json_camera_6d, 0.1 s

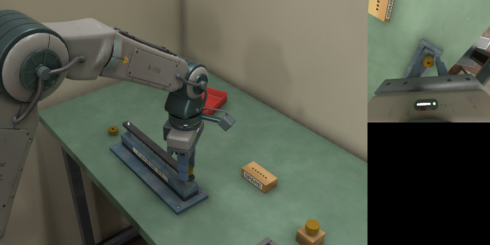R 7 100 977, 2 83 56, -30 54 -79, 36. Camera 730, -2 -82 -57
{"arm": {"position": [0.007, 0.100, 0.977], "rotation": [0.954, 0.155, -0.257, -0.300, 0.542, -0.785], "gripper": 0.036}}

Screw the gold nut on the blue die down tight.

{"arm": {"position": [0.007, 0.100, 0.977], "rotation": [0.966, 0.131, -0.222, -0.257, 0.549, -0.795], "gripper": 0.036}}
